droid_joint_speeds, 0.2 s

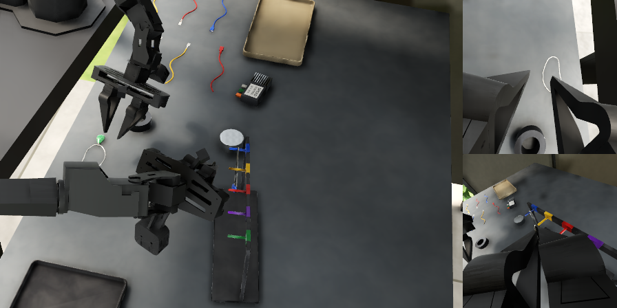R joints 28 42 58 58 44 108, 598 -49 194, 30 82 -48, 94 -35 -2, 0. L joints 38 24 100 43 50 90, 362 95 76, -15 -55 -82, -98 21 4, 28. Camera 788 -796 1034, -15 68 -72, 96 28 7

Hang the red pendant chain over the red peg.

[0.00, 0.00, 0.00, -0.02, -0.01, 0.01, 1.00, 0.07, 0.06, 0.14, 0.00, -0.07, -0.14, 0.57]
